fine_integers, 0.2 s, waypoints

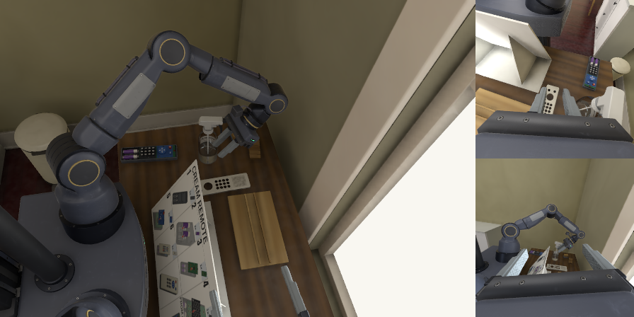R 378 -191 486, -5 99 -10, 97 7 22, 110. L 428 284 196, -69 -15 -71, -21 98 0, 32. Base. Camera 284 -318 1069, 18 53 -83, 97 -22 7
37774,-19141,48632,-11173,-14719,-12845,11000,42779,28371,19585,2532,-23454,1032,3176,0,0,0

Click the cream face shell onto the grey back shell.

37750,-19155,48641,-11155,-14726,-12851,11000,44454,27127,14361,1171,-23559,432,3232,-9,12,0
